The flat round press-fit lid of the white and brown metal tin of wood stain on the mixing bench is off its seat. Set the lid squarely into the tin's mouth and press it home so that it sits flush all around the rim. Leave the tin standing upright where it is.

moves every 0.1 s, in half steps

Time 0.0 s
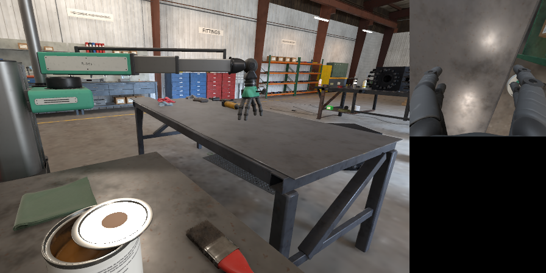C517 R559555522507600495431502428126t518426647i518574647m482574647r482426647e529493522

hold
R503500492500500496500
R506498479501500488500
R508496461502500480500
R509492443503502474500
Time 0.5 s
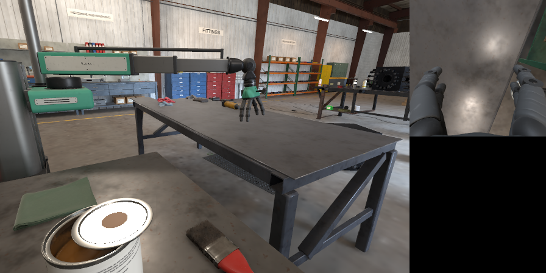C517 R561554515518598497431510428126t518426647i518574647m482574647r482426647e526494518

R507486424503502470500
R502480412502500466500
R497478403498500468500
R489478402495502471500
R483478401495502475500
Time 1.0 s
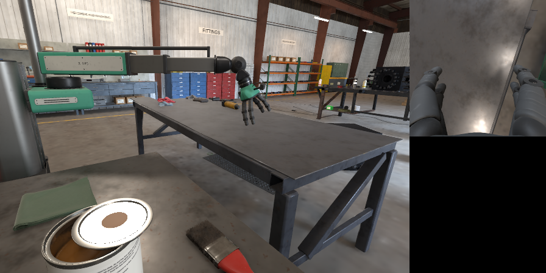C517 R561548490545589496436529429126t518426647i518574647m482574647r482426647e510493496

R477480403494502479500
R473482404494500483500
R466486406491500487500
R462488405491502491500
R460490407491502493500
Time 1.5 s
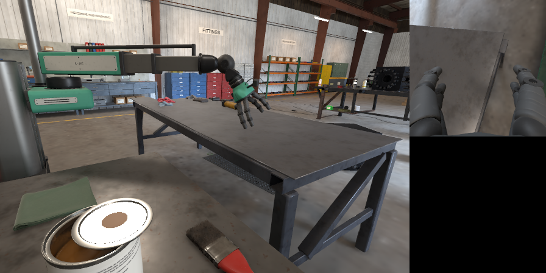C517 R552544464556582490439532427126t518426647i518574647m482574647r482426647e495493476

R456492408491502495500
R454494410490502497500
R452496410492502499500
R452498410492504499500
R452496410490504499500
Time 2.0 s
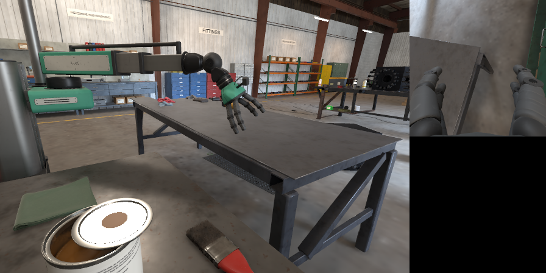C517 R539543438557580482439528426126t518426647i518574647m482574647r482426647e481493459

R452496412490502499500
R454494410490502499500
R454494410488504499500
R454494410488504499500
R454492410490504499500
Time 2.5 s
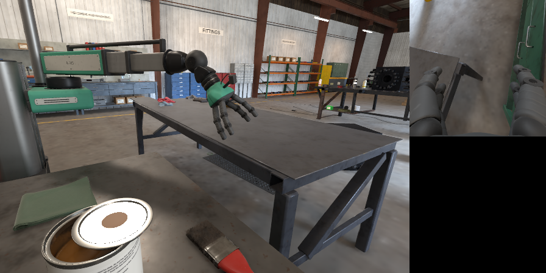C517 R526541413558577473437521425126t518426647i518574647m482574647r482426647e469493442

R454492410490504497500
R454490410488506499500
R454490410488506499500
R454492410490506499500
R452492412490506499500
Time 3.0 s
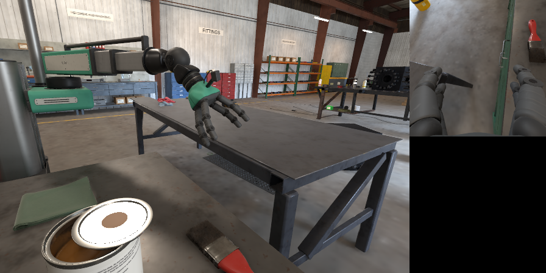C517 R513538388558573463434515426126t518426647i518574647m482574647r482426647e458493426

R452490412488506499500
R452490412490506499500
R452492412490506501500
R449492414490508501500
R447492416492508501500t500501500i500499500m500499500r500501500
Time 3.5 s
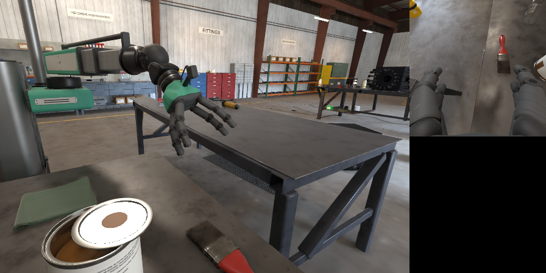C517 R499536364555569453430509429126t518426647i518574647m482574647r482426647e447493410

R445494415492508501500t500505501i500493502m500493502r500507502
R445494413494508501500t500518505i500473506m500473506r500527506
R445496415494510501500t500504500i500496500m500496500r500504500
R443496417494510503500t500500498i500502497m500502497r500498497
R441498419496510504500t500495497i500508496m500508496r500492496
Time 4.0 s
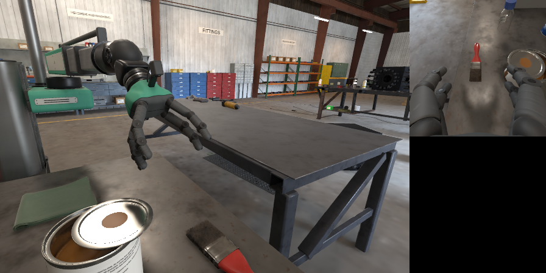C517 R484535340550567445424504435115t518434647i518564648m482564648r482436648e437493394

R439500419498510502500t500500499i500502498m500502498r500498498
R442500423498508502500t500503501i500496501m500496501r500504501
R448500430498508504500t500513501i500482502m500482502r500518502
R456500441498508504500t500502500i500501500m500501500r500499500
R463500452498506502500t500508500i500491501m500491501r500509501
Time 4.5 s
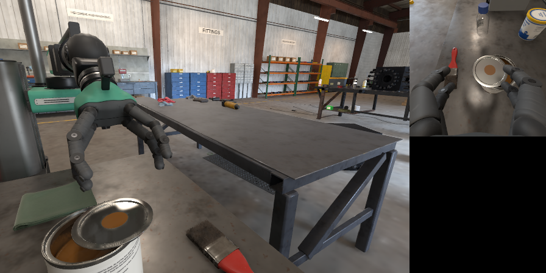C517 R469535321545567441420501440101t518440648i518558648m482558648r482442648e428493379

R472498465498504502500t500495499i500508498m500508498r500492498
R481500476t500496499
R491500487500502500500r500493498
R496500496500502500500
hold
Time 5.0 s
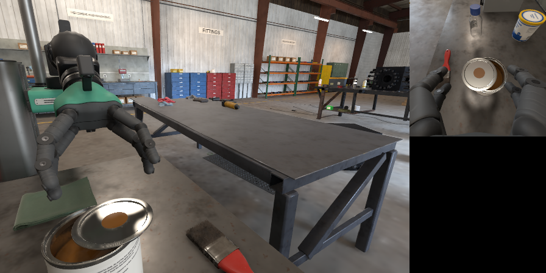C517 R466535316543567440419500442110t518437647i518563647m482563647r482437647e425493374

hold
R502500498
R510504487502500502500
R517512474506500505500
R522518462509500507500
R525522461513500508500
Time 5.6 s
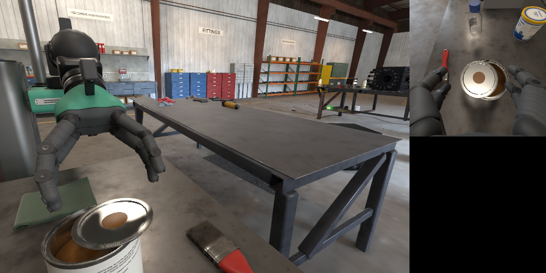C517 R469537311541571442419500442110t518437647i518563647m482563647r482437647e429493367

R520526466515500510500
R515526476515500512500
R508522487513500510500
R503518494513500510500
R500514498509500507500
